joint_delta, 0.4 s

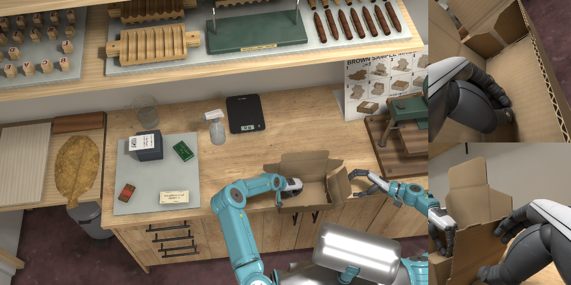R joints 38 63 -58 93 -13 30 118, 474 -206 102, 2 84 -54, 86 26 43, 50, tips 15 15 124, 21 80 125, 4 79 125. L joints 100 15 -135 80 -34 14 130, 508 25 16, 1 -3 -100, -33 94 -4, 4, tips 16 -38 123, 21 -56 124, 5 -57 125. Torso joints 383. Base. Camera -240 290 1676, 54 2 -84, -8 -99 -8

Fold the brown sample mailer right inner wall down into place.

R527443509480436541399502t500498500i500501501m500500500 L482499504489497500491501t499501500i500501500m499499500
